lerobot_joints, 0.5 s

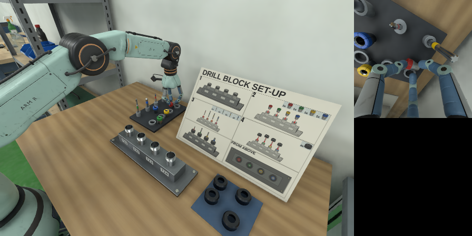R joints 1 49 46 1 72 2, 663 -15 44, 6 0 -100, 100 -6 6, 28, tips 0 -22 147, 19 11 147, -19 11 147. Torso joints 226. Base. Camera 107 -513 481, 62 51 -59, 65 -76 1
{"j1.pos": 1.4, "j2.pos": 49.3, "j3.pos": 45.9, "j4.pos": 0.6, "j5.pos": 71.7, "j6.pos": 2.0, "grip.pos": 20, "thumb_x.pos": 0.0, "thumb_y.pos": -22.3, "thumb_z.pos": 146.7, "index_x.pos": 18.5, "index_y.pos": 11.3, "index_z.pos": 146.9, "middle_x.pos": -19.1, "middle_y.pos": 11.0, "middle_z.pos": 146.8, "t1.pos": 226.0, "forward.pos": 0.0, "left.pos": 0.0, "turn_left.pos": 0.0}

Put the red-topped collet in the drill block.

{"j1.pos": 1.4, "j2.pos": 50.9, "j3.pos": 43.6, "j4.pos": 0.4, "j5.pos": 75.6, "j6.pos": 0.7, "grip.pos": 20, "thumb_x.pos": 0.0, "thumb_y.pos": -22.2, "thumb_z.pos": 146.8, "index_x.pos": 18.6, "index_y.pos": 11.5, "index_z.pos": 146.8, "middle_x.pos": -18.5, "middle_y.pos": 11.5, "middle_z.pos": 146.8, "t1.pos": 226.0, "forward.pos": 0.1, "left.pos": 0.0, "turn_left.pos": 0.0}
